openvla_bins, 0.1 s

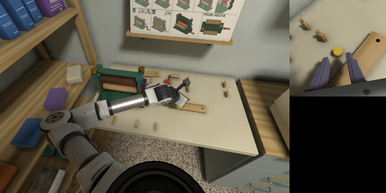R 199 4 732, 59 5 81, 63 59 -50, 32. Base. Head 10 50. Camera 605, 0 -65 -76

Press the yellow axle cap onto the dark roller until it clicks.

133 129 136 128 128 128 74 128 128 128 128 128
